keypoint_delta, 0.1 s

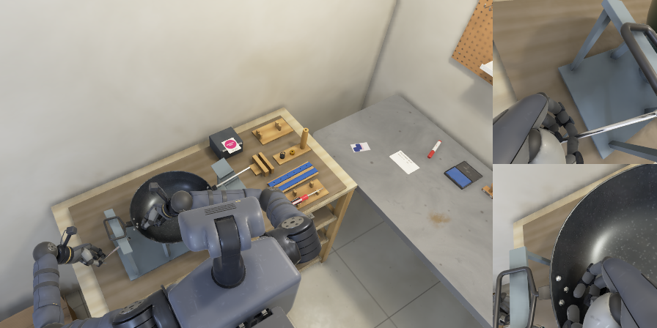R -351 1296 736, -69 54 -49, -14 56 82, 4, tips 18 34 107, 18 61 108, 6 43 74, -10 40 66, -21 39 60. L -483 1383 638, 78 59 -23, 19 -56 -80, 0, tips 16 -41 105, 19 -54 106, 7 -45 63, -10 -43 56, -22 -41 51. Base. Camera 1478, 1 78 62, 100 -2 0

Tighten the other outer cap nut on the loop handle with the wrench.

R498501501500494495501502500t500500500i500500500m500500500r500500500l500500500 L499502502503493492501499498t508477485i508528471m500500500r500501499l501501501 B500500500
